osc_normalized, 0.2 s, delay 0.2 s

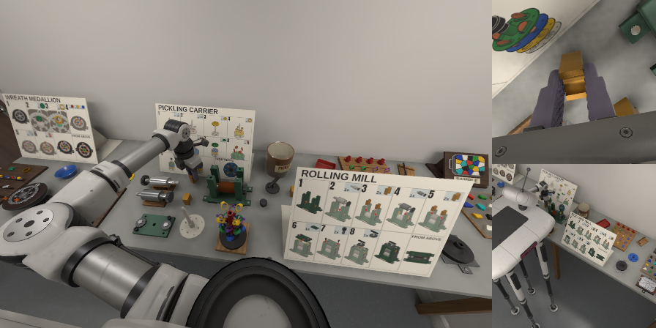R 664 300 927, 1 0 -100, -47 -88 0, 21. Base. Head 9 46. Camera 250 12 1458, 69 10 -72, 15 -99 0

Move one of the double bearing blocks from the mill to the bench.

[0.002, 0.000, -0.007, 0.000, 0.000, 0.000, 1.00, 0.000, 0.000, 0.000, 0.000, 0.000]
